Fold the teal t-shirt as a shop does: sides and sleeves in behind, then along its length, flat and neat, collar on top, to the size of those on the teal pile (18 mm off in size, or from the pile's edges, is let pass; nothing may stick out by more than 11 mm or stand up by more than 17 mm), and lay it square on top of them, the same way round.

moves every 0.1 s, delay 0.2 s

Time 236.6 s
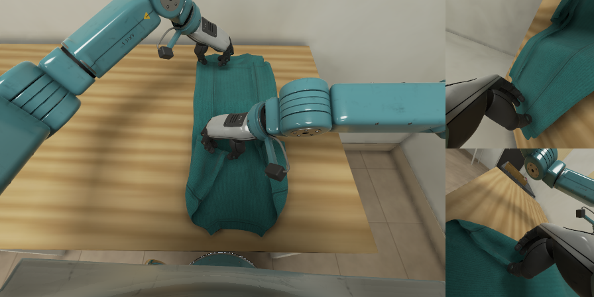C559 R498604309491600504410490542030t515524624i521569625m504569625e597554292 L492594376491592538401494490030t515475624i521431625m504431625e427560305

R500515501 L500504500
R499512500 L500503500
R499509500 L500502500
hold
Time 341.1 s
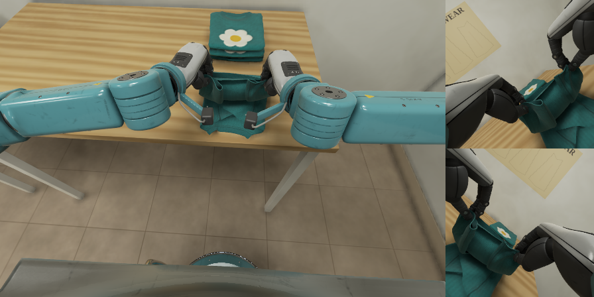C559 R524582343491586550501450587000t514546621i521553625m506556626e601554289 L489582347520586546481550416000t518458623i522444626m504449624e402562295

R503474524495500501500 L503474525494500500500e509476512
R503474525494500501500 L503475525494500500500
R503476527494500501500 L503476526494500501500
R503477528494500501500 L503477528494500501500
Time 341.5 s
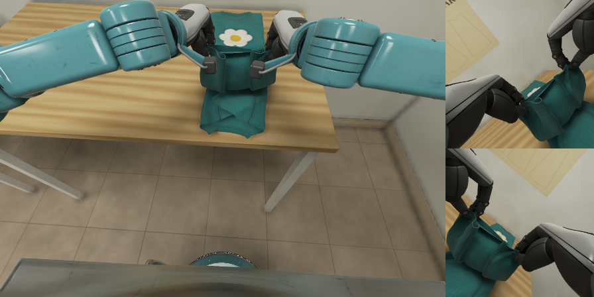C559 R525571353491590543501457590000t514546621i521553625m506556626e601545291 L490571357519590539480543412000t518458623i522444626m504449624e405553301

R503479528494500501500 L503479528494500501500
R503482527494500501500 L503482527494500501500
R504487527494500500500 L503486527495499500500t503465480i497527486
R503490527495500501500 L504490527495500500500
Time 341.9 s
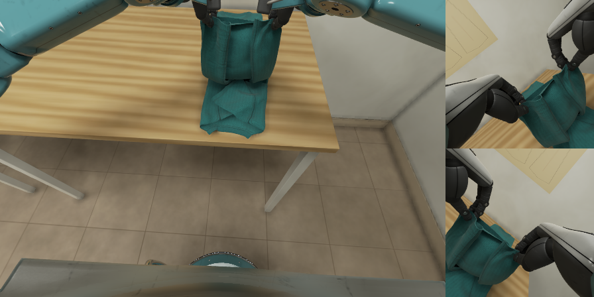C559 R526561364489593534502466594000t514546621i521553625m506556626e597539294 L492561368518594530479533408000t518458623i522444626m504449623e412545305

R503492526496500501500e486490507 L503493526495500501500
R503494524496500500500 L503494525496500501500i497528486
R503495523496500500500 L503495523496500500500
R503496522496500501500 L502496522496499500500m501510495
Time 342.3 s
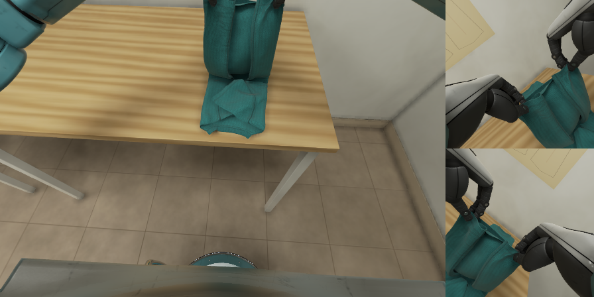C559 R528557374488596527502473596000t514546621i521553625m506556626e591534297 L493557378518596523479526406000t518457623i522444626m504449623e421539308

R503497520496501501500 L502497520497499501500
R502498518497501500500 L502498518497500501500
R502499515498500500500 L502499516m498510494
R501499512498500500500 L501500513498500500500i497528485
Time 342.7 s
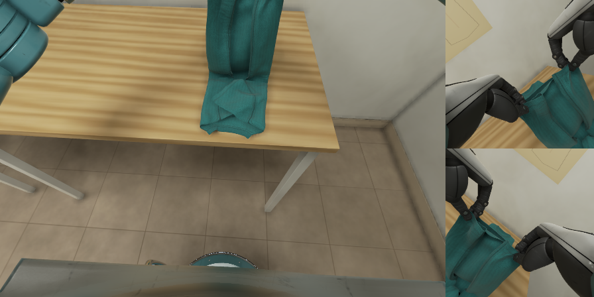C559 R529554385488597519502481598000t514546621i521553625m506556626e584532300 L494554389517597516480519404000t519458623i521444626m507450624e431535310

R501499507 L501500507
hold
R500500500 Lt502464479
hold
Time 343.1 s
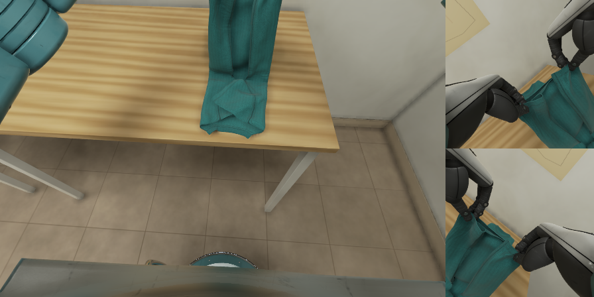C559 R530554390488598516503484599000t514546621i521553625m506556626e578530301 L495554394516598512479515403000t519458623i522445626m505452623e438532310

L500500500
hold
hold
hold
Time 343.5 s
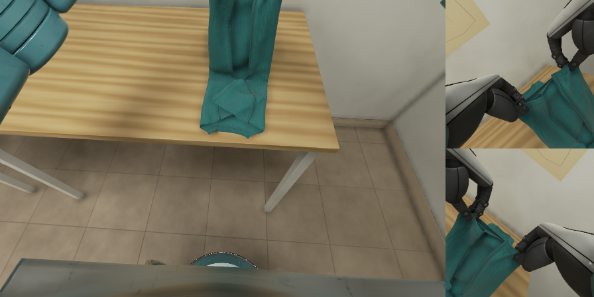C559 R530554390488598517503484599000t514546621i521553625m506556626e578531302 L495554394516598512479516403000t519458623i522444626m505452622e438532310

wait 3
R500501497 L499501497501500500500
R500502494501500500500 L499501494e489501499
R499502491 L499502492502500500500
R499502490502500500500 L499502490502500500500
R499504490502500500500 L498504489502500500500
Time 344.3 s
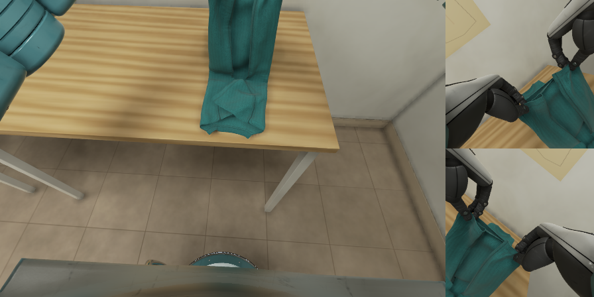C559 R530554389488598517503483599000t514546621i521553625m506556626e580531301 L495555393516598513479517404000t519458623i522444626m505452622e436533310

R499504489502500499500 L498504489502500500500
R499505488502500499500 L499505488503500500500
R499505486503500500500 L499505487503500500500
R499506486503500500500e513503495 L498506486503500499500
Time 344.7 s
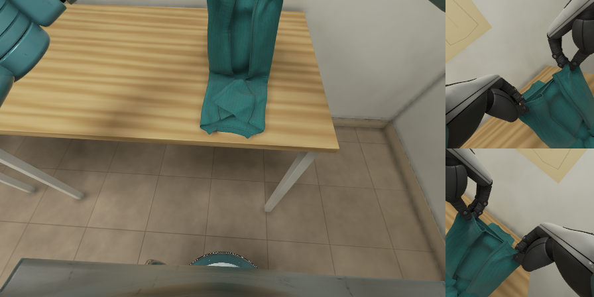C559 R529556384488597520503480598000t514546621i521553625m506556626e584533300 L494556388516597517479520404000t519458623i522444626m505452622e429536309

R498507486503500500500e512503495 L498507485503500499500
R497508485503500500500e511505495 L498508484503500500500
R498509484503500499500 L498509484503500500500
R499511484503500499500 L498510484504500499500
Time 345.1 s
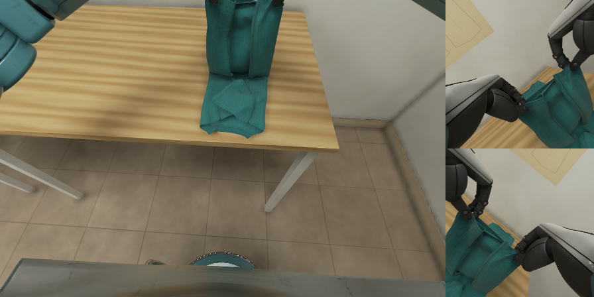C559 R529558379489596524503476597000t514546621i521553625m506556626e590535298 L493558384517596521480525405000t519458623i522444626m505452622e423540308

R498512484504500500500 L498513484504500499500
R498513483504500500500 L498513484504500500500e486508495
R498514483504500499500 L498514483503500500500
R498514483504500499500 L498514483503500499500
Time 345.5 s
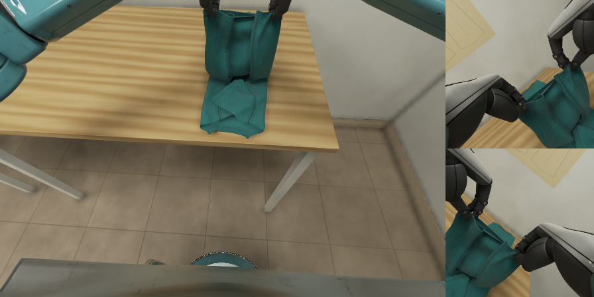C559 R528563372489595530503470595000t514546621i521553625m506556626e594539295 L492563376518594528480531407000t519458623i522444626m505453622e416544306

R498515483503500500500 L498515483504500499500
R498516484503500500500 L498516484504500500500
R498516484504500499500 L498517484503500500500
R498517484504500499500e506510495 L498517484503500500500
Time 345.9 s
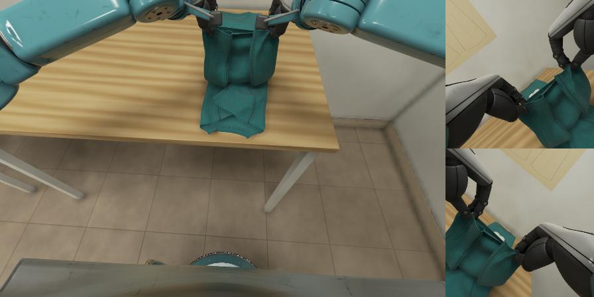C559 R527569365490593536502464593000t514546621i521553625m506556626e598543293 L492569369518592533481537409000t519458623i522444626m505453622e411549304

R498517484504500500500e505509495 L498517484504500500500
R498518484503500500500 L498518484504500500500
R498518484503500499500 L499518484504500499500m500506497
R498518484504500499500 L498518485504500499500
